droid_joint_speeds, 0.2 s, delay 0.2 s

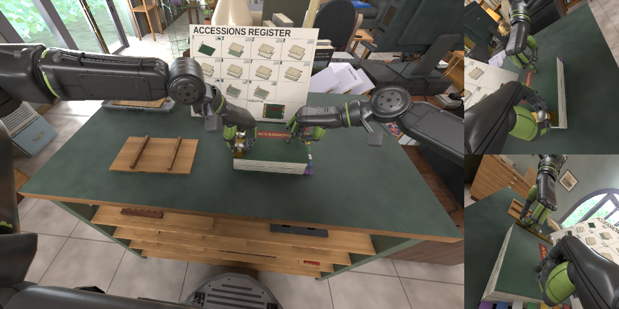R joints 81 53 -81 96 127 -48 -52, 495 -115 68, 8 35 -93, 20 91 36, 0, tips 21 44 80, 17 51 126, 6 44 75, -10 40 66, -20 34 61. L joints 111 37 -107 111 97 -44 12, 440 31 81, 0 1 -100, -47 89 0, 15, tips 17 -34 124, 23 -62 124, 6 -65 125, -10 -41 57, -22 -41 52. Torso joints 335. Base. Head 7 49. Camera 98 9 441, 65 8 -75, 12 -99 0

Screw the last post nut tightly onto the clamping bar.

[0.00, 0.00, 0.00, 0.00, 0.00, 0.00, 0.00, 1.00, 0.000, 0.000, 0.000, 0.000, 0.000, 0.000, 0.000, 0.000, 0.000, 0.000, 0.000, 0.000, 0.000, 0.000, 0.000, -0.68, -0.41, 0.87, -0.91, 0.68, -1.33, -2.26, 1.00, 0.000, 0.000, 0.000, 0.000, 0.000, 0.000, 0.000, 0.000, 0.000, -0.005, -0.005, -0.005, 0.000, 0.000, 0.000, 0.000, 0.000, 0.000, 0.00, 0.00, 0.00]
